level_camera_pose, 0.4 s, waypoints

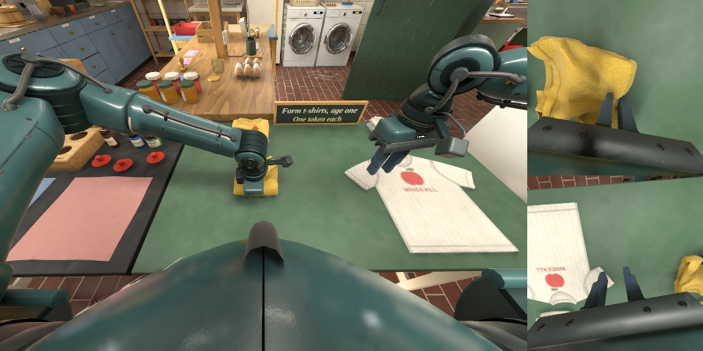R 267 296 273, -1 100 1, -98 -1 -18, 28. L -25 439 311, -1 98 21, 2 21 -98, 10. Base. Head 0 50. Camera 456, 0 77 64, 100 0 0
R567574318499600501402499482028 L494610328499598521502521402010 B500500500 E500500

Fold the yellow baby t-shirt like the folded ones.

R567574318499600501402500483028 L494610329499598521502521402006
